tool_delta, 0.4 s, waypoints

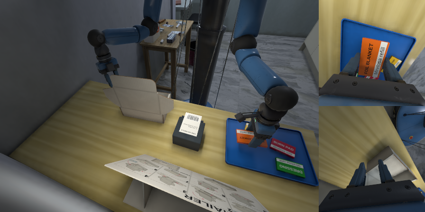R -275 490 618, 11 97 -21, 79 4 61, 36. L 335 563 307, 0 100 0, 25 0 97, 62. Base. Camera 635, -6 75 66, 100 7 0

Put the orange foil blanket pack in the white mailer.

R501500500 L623555452500500548499 B500500500
